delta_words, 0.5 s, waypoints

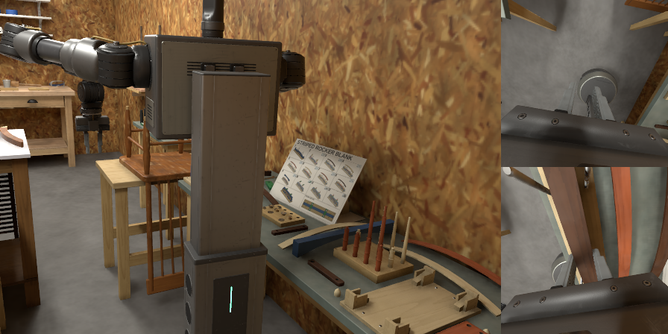R -135 555 1874, 0 100 0, 87 0 49, 31. L -549 385 1508, 0 100 0, 91 0 42, 30. Base. Camera 667, 1 27 96, 100 -5 0

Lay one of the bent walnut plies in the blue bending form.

R left 4 away 6 tipnear 1 close 9 L tipaway 0 B500500501
